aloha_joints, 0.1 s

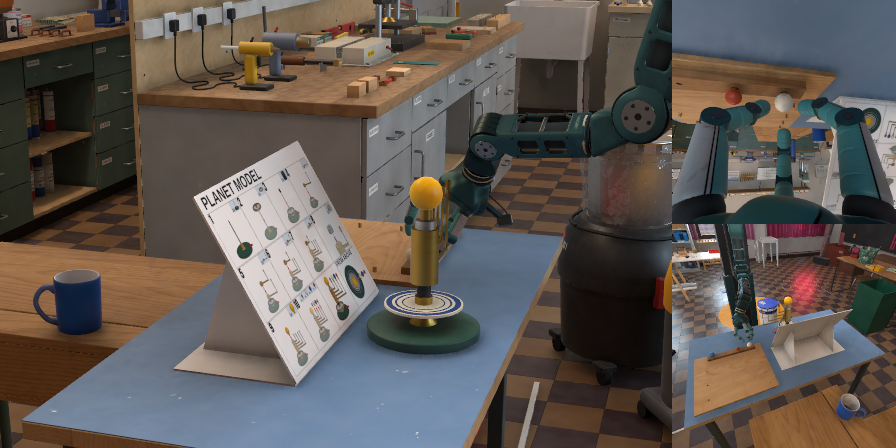R joints 13 6 78 -31 -62 -59, 517 -123 72, 61 7 -79, 29 91 30, 38, tips 0 -27 152, 24 14 152, -24 14 152. Torso joints 840. Base. Camera 174 1817 647, 24 -93 -27, -97 -25 0
[0.230, 0.102, 1.363, -0.543, -1.077, -1.023, 0.26, 0.000, -0.027, 0.152, 0.024, 0.014, 0.152, -0.024, 0.014, 0.152, 0.840, 0.000, 0.000, 0.000]

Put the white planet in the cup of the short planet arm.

[0.221, 0.143, 1.247, -0.569, -1.019, -0.968, 0.26, 0.000, -0.027, 0.152, 0.024, 0.014, 0.152, -0.024, 0.014, 0.152, 0.840, 0.000, 0.000, 0.000]
